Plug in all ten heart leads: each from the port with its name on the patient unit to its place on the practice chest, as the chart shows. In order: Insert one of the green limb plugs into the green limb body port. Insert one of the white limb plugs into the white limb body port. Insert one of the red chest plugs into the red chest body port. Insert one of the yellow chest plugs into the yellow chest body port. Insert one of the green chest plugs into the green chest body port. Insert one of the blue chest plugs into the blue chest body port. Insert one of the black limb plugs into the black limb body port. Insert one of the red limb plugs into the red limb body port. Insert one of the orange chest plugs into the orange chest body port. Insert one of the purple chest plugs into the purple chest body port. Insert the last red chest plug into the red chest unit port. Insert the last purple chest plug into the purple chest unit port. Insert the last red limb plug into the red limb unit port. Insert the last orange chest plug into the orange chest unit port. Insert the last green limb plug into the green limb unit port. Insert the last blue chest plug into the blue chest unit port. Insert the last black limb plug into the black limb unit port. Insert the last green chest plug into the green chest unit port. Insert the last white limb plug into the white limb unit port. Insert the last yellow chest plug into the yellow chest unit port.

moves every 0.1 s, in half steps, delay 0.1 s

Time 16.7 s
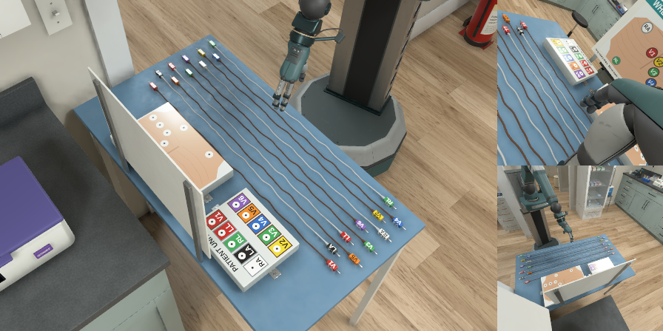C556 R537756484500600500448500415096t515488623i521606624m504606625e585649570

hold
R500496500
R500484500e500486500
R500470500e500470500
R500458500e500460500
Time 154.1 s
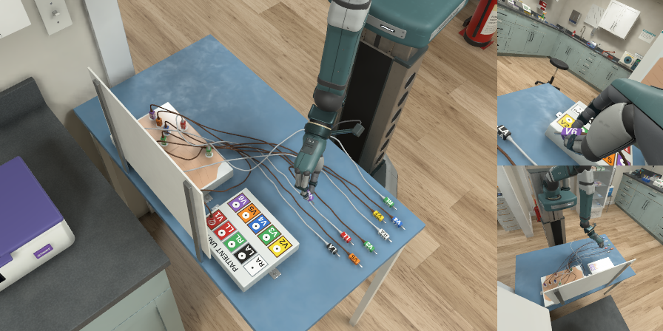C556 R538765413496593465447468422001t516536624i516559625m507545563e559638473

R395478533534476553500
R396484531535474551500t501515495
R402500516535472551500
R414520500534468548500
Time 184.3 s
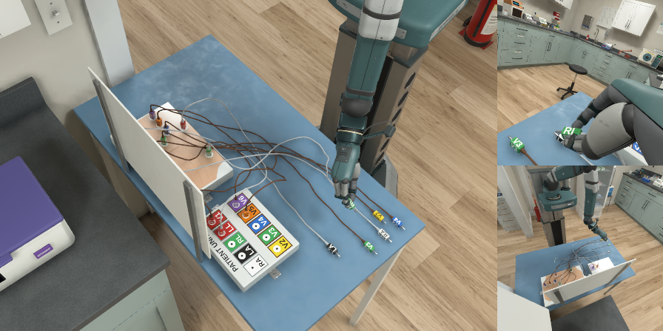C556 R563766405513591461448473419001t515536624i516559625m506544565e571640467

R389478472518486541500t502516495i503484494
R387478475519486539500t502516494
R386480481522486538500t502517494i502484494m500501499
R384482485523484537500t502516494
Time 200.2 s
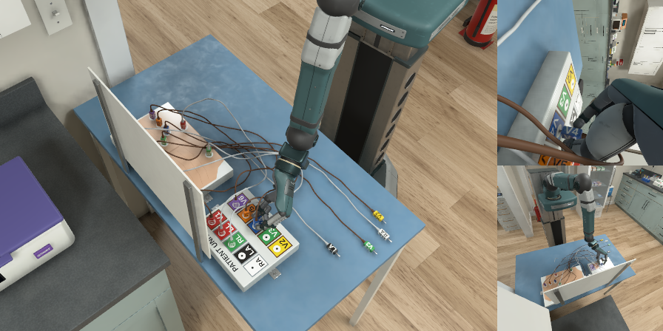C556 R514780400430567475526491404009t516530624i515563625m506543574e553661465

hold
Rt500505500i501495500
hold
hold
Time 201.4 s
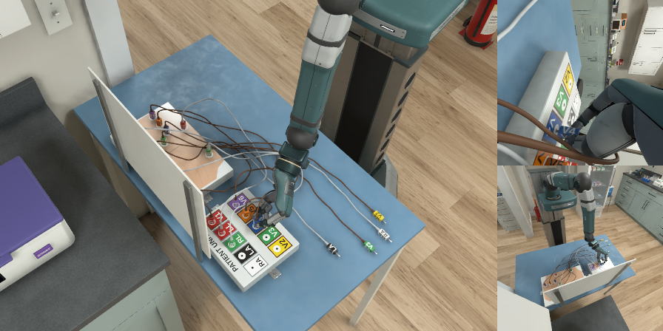C556 R514780400430567475526491404000t515535624i516557625m506544569e553661465

Rt502524491i504477490m500500497
R501504503t504535482i507466481m500500497
R500510504t505537480i508464479m500500497
R500514504t505537480i507463478m500500497
R498516503
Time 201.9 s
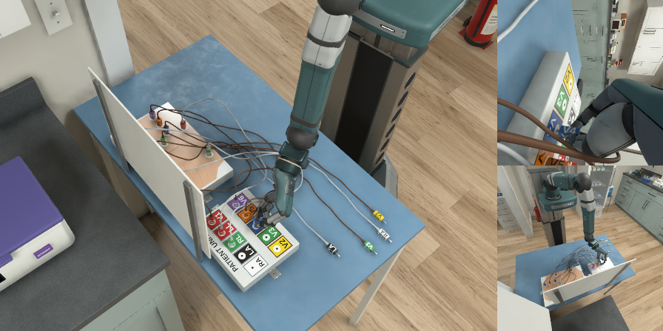C556 R514781400430567474526491404000t514537623i516558625m506544566e553662465

R498518503m500501498
R498520503t507536480i508462477
R499520506
R499520506
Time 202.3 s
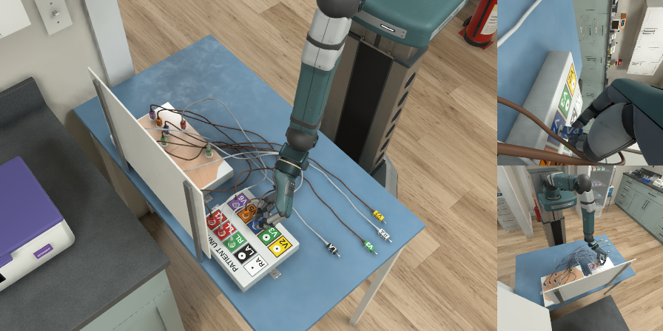C556 R514782400430566474526490404000t511538623i516558625m506545564e553663464

R497520505
hold
hold
hold
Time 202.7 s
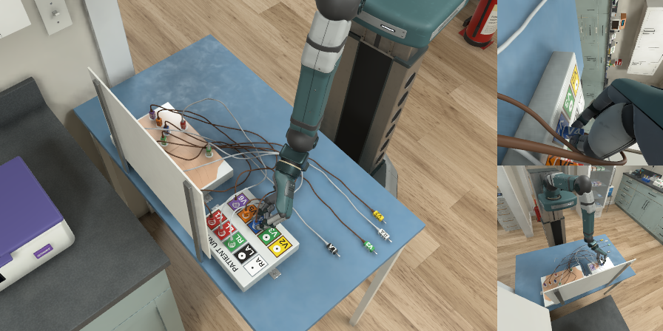C556 R515783400430566474526490404000t509539622i516559625m506545563e553664464

hold
R497504505t510532484i507464480
R497500505t508516494i504479491m500499504
R495500504t505498500i500498498m500497506
R497502505t504491502i497505500m500500506
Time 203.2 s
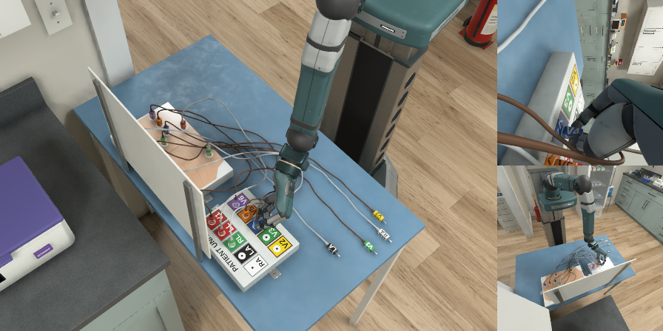C556 R514783400430567474526490404000t511538623i519559626m506545564e553663464

R500504504t502490502i490507500m500500506
R501496503t503491502i495505500m500501506
R514478508t501497500i497502499m500500502
R529456515500496500500i499500500m500500502
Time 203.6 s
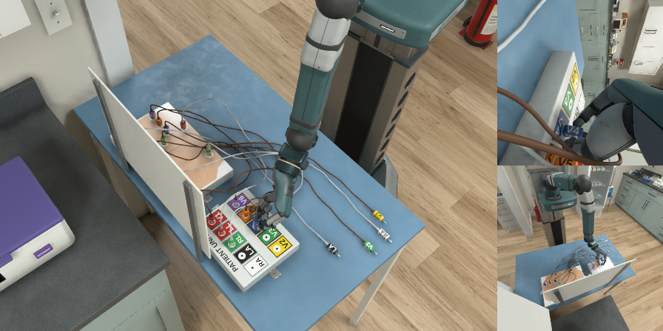C556 R514782401430567475526491404010t515529625i515565626m506543572e553662465

R536428530i500499500
R539412544498500496500t499501500
R538416541492510479500
R538434530484522460500t499499500i500500499
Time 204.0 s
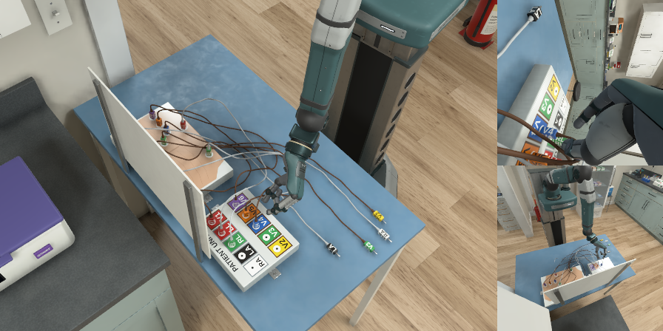C556 R522768407431567473528490404010t516529624i515565626m507543574e557647468

R535462511479528448500t500499500i500501500
R530486497478532443500i500501500
R527498490476534442500
R526504487476534442500
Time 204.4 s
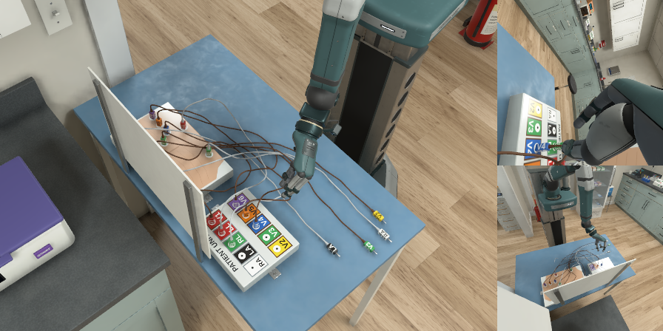C556 R531759410454585473501471404011t515529624i515565625m507543574e560636473

R526508487476534442500
R527512486476534442500
R526516483476534442500
R526520483476534442500
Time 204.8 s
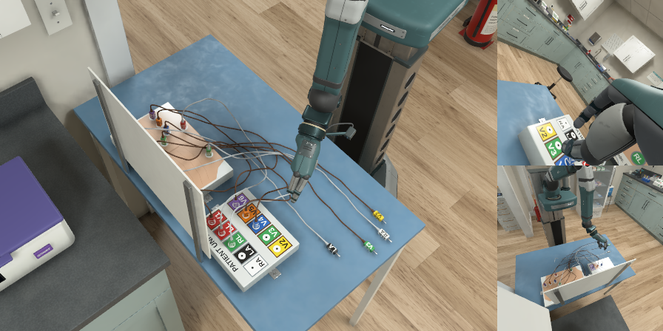C556 R538761407486593465462462415011t515528624i515566625m507543574e561638471

R528524484479534441500
R532530484479534441500
R533538480479534441500
R536552475481532442500
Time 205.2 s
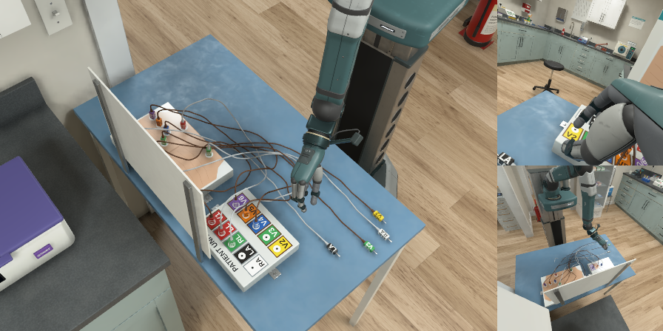C556 R545766403515585450428475436011t515528624i515566625m507543574e562644467

R538574467483526450500
R536590463487518460500
R530580469491512472500
R519558479496506484500
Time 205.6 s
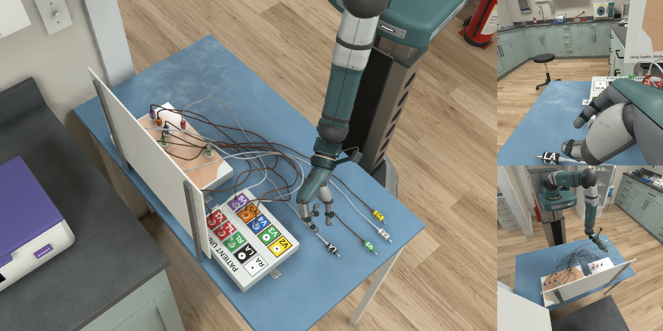C556 R554781395534568436412500453011t515528624i515566625m507543574e565661460

R510528492498502492500
hold
hold
hold
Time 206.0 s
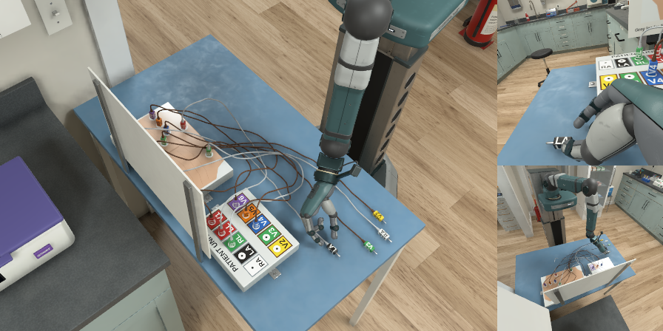C556 R557789393538564433411506456011t515528624i515566625m507543574e567669458

R505512491496500500500t500501500i500499500
R513524487494500499500t501505499i501495499m500500499
R513524487497498498500t500501500i500499500m500500501
R509516489t500506499i500495499m500500499
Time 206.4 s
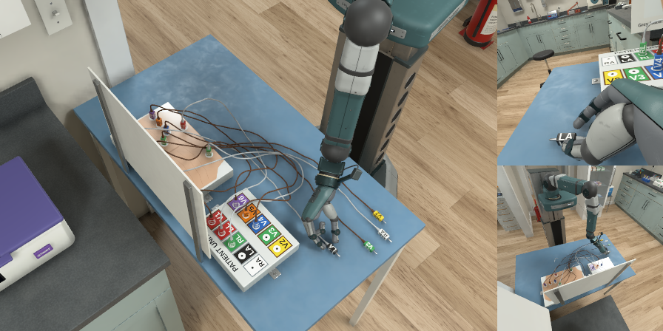C556 R559792390539562432411506455007t516531624i516563625m507543573e568674457

R506510494t500503500i500497500m500500501
Rt500501500i500498500
Rt500506498i501494498m500500499
Rt501512496i502488496m500500497
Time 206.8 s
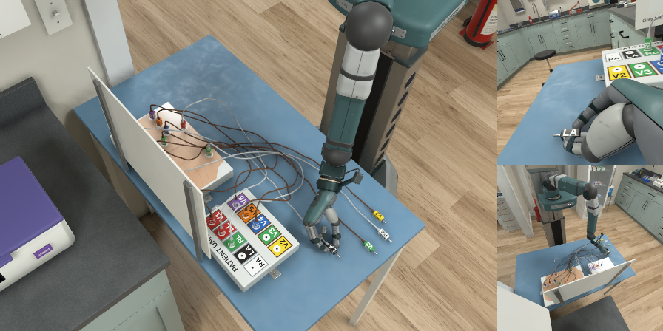C556 R560794389539561432411506454004t515533624i516561625m507543574e568676456

Rt501516494i502485494
Rt500509497i501491497m500500497
R500500500t500504499i500496499m500500497
Rm500500497
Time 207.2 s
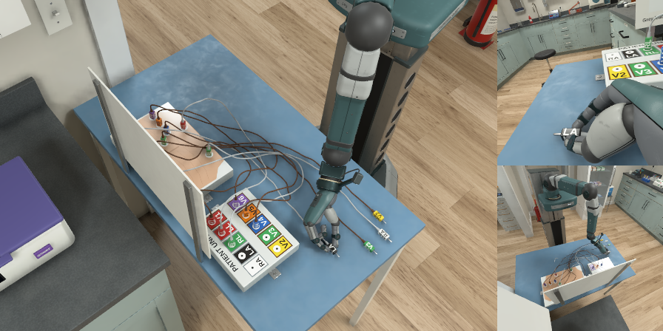C556 R560794389539562432411506454001t515535623i516559624m507544570e568676456

Rm500500497
Rt501505499m500500497
R500498500
R499478502501498503500t501506499m500500497
R495454504502496508500
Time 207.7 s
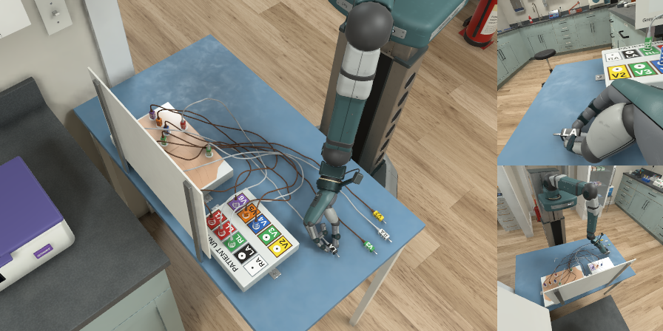C556 R560794389539562432411506455002t516534624i516559624m507544567e568675456

R485426505505492519500
R474410505509486528500i501494498m500501498
R458418501514480543500t500508498i501492498
R442436496517474554500t501510497i502491497
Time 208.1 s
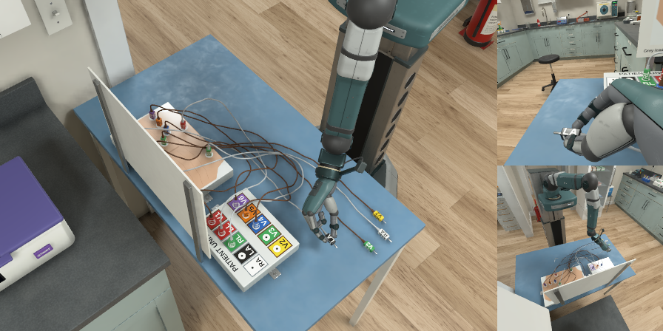C556 R556779391534569436414496449002t516535624i516559624m507544564e567660459

R434452494519472558500t500508498i501493498m500501499
R432460493522472557500t500507498
R431466494522472557500
R429472498523472555500t501509497i501492497
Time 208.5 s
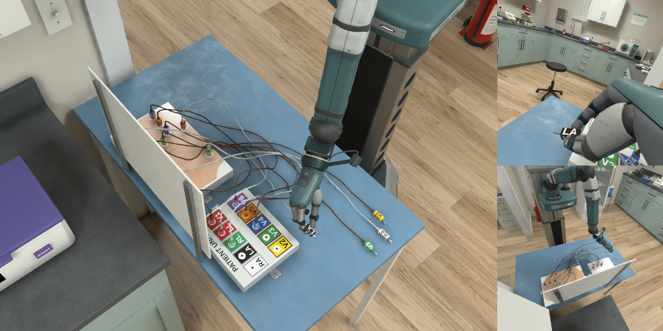C556 R542768390512587453434472431002t515535624i516559625m507545563e563649465

R429476498525472556500t501511496i502490497
R432480497525470556500t501512496i502488496
R433484495526470555500t501514495i502487495
R432490493527470556500t501515494i502485494
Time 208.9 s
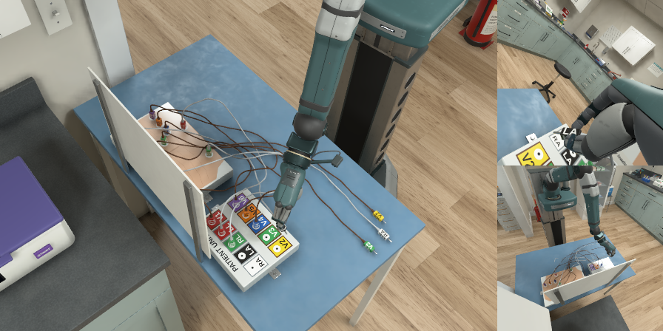C556 R526763390481593468465464413002t516536624i516559625m507546563e558645468

R433500484527468553500
R438514471526468550500t502516494i503485494
R454542459521472543500
R471566455516478532500
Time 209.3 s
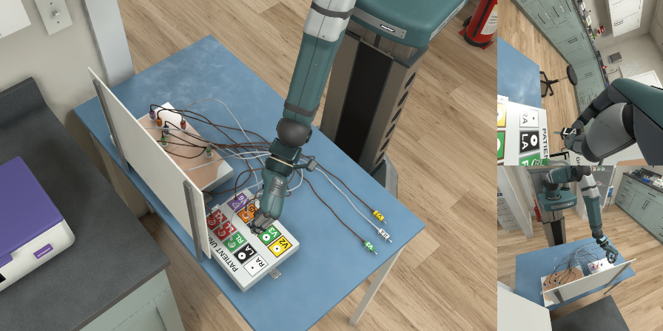C556 R510763386451585479500476403001t516536623i516558624m507546563e554650468

R485566470508486518500
R497550489
R503524499
R502508501t501510497i501490497
